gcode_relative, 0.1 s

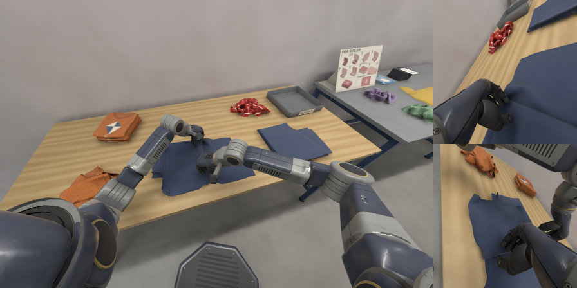R 425 104 862, 0 0 -100, 36 93 0, 21, tips 15 29 124, 22 65 125, 4 65 125, -13 65 122, -27 67 109. L 596 183 862, 0 0 -100, -93 36 0, 22, tips 15 -28 124, 21 -66 126, 4 -66 126, -13 -65 121, -27 -67 109. Base. Head 9 49. Camera 112 13 1431, 65 10 -75, 15 -99 0

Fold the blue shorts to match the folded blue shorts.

T1 G91 G1 X1.2 Y-6.7 Z7.8 A0.0 B0.0 C0.0 S21.2
T2 G91 G1 X3.0 Y-6.4 Z7.3
T2 M100 (index) -0.5 1.3 -0.2
